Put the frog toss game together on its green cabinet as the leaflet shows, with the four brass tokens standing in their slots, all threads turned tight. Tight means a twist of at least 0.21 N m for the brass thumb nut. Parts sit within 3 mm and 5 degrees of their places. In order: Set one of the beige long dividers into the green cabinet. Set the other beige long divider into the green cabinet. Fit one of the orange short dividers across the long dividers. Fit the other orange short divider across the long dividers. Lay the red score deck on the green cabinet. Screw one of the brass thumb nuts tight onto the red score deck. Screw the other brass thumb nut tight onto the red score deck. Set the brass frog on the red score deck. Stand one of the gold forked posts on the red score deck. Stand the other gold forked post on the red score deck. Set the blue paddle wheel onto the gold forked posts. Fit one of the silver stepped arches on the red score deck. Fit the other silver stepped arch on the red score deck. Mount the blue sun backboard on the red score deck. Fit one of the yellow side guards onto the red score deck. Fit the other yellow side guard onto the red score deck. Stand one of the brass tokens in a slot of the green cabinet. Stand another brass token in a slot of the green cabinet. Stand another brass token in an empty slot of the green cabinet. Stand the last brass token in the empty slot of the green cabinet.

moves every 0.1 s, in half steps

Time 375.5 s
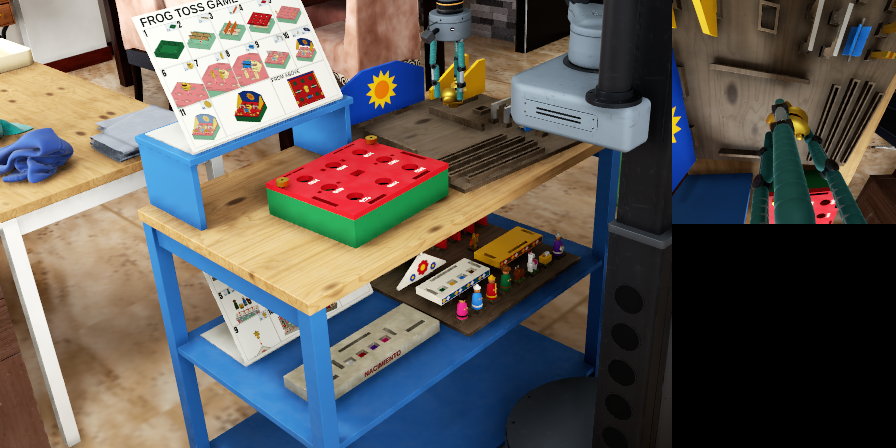C528 R552674746501600500600499502054e579557716

R466492450497462500500
R467492451498462499500
R467490451500462500500
R466490450500462500500
R467490448500462500500
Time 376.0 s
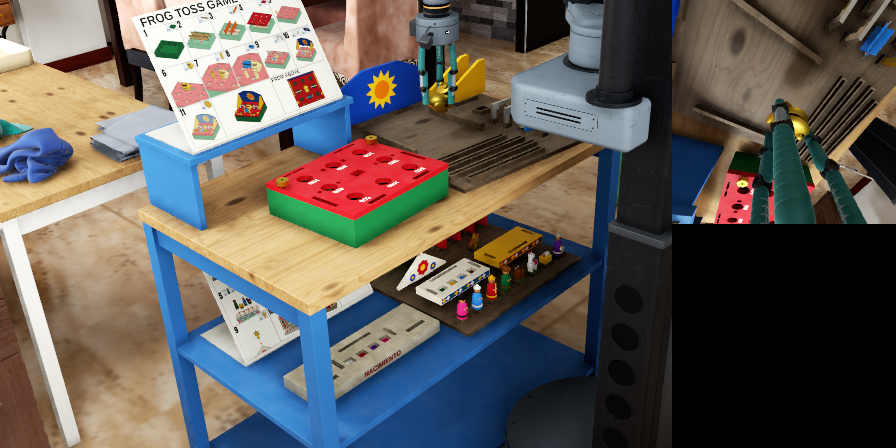C528 R543672733501600500593500537054e573554708

R467492451500462500500e484492469
R469492452497462500500e488496473
R469492452497462500500
R467492451499462502500
R466492450500462500500
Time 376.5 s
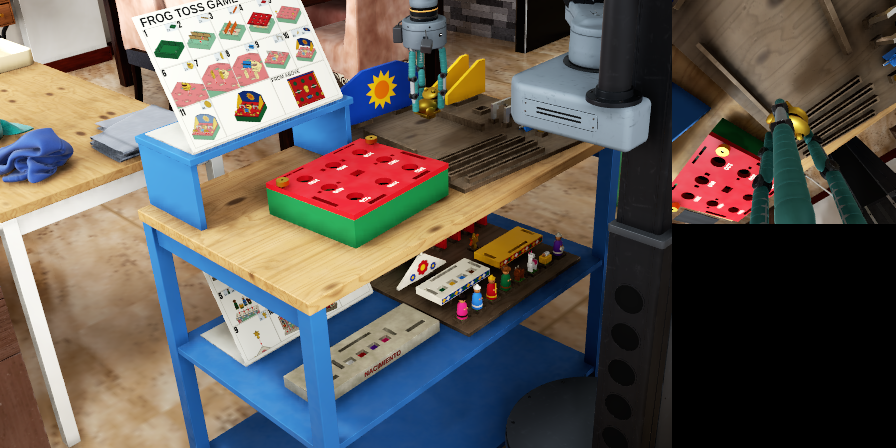C528 R534670720500600499574500568054e568552700

R467490451500462500500
R467490451500462500500
R469492452500462500500
R467492451500462500500
R467490451500462500500
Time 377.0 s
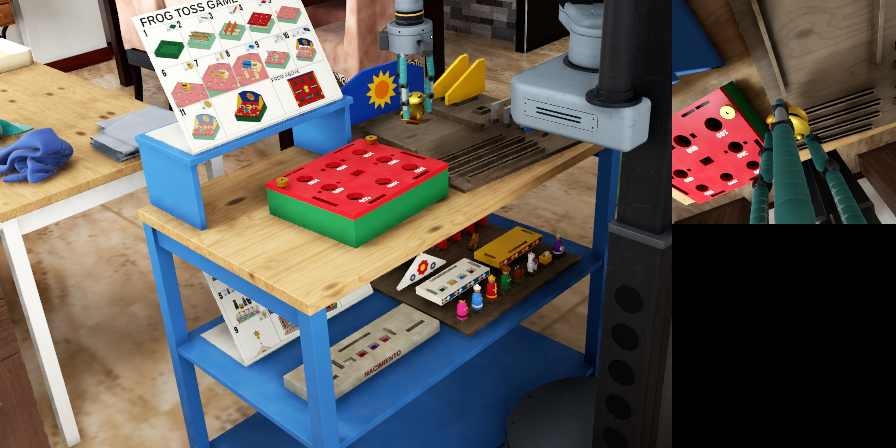C528 R526668707501600500545500589054e562550692

R467490451500462500500
R467490451500462500500
R466492450500462500500
R466492450500462500500
R467492448500462500500
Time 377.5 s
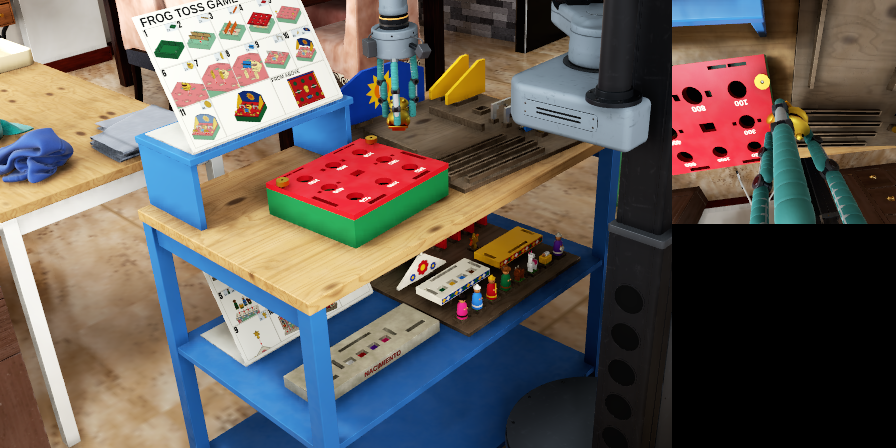C528 R516666694501600500510500599054e556549684

R467490448499462502500
R467490448499462502500
R464490449500462500500
R463490447500462500500
R462490445500462500500
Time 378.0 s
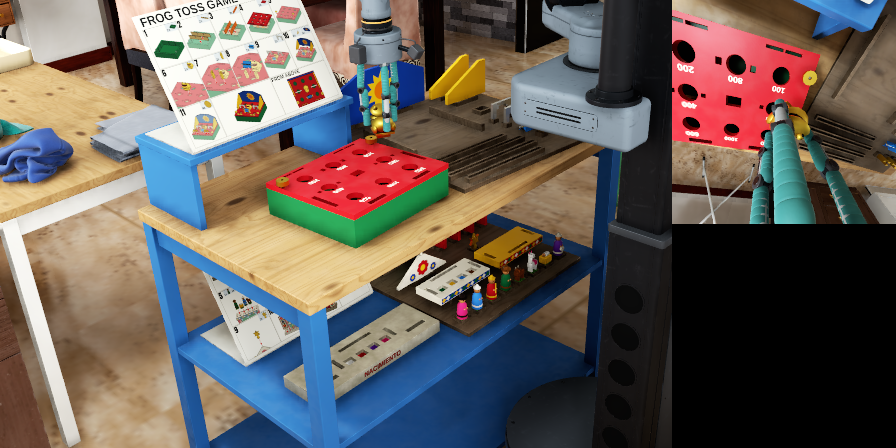C528 R507664680501600500474501597054e550549676

R465492444500462500500
R462492445500462500500
R461496443499462502500
R461504443499462502500
R465520447502462501500
